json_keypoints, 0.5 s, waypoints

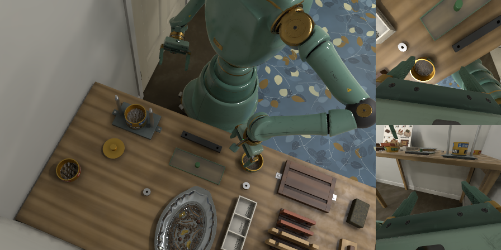R 291 -110 768, 63 76 -13, 76 -59 26, 110. L 334 399 894, 14 -4 -99, -22 -97 1, 110. Base. Camera 781 584 2083, -26 -29 -92, -82 56 6
{"right": {"points": [214.6, -202.1, 783.3, 240.8, -72.1, 750.8, 340.2, -148.6, 785.2]}, "left": {"points": [317.9, 403.0, 1012.8, 319.9, 335.2, 894.4, 348.8, 461.9, 893.7]}, "base": [0.0, 0.0, 0.000]}

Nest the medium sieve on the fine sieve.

{"right": {"points": [214.7, -202.0, 783.6, 240.9, -72.1, 751.0, 340.3, -148.6, 785.1]}, "left": {"points": [279.8, 455.9, 989.2, 282.5, 388.0, 870.9, 310.0, 515.0, 870.0]}, "base": [-0.1, 0.0, 0.000]}
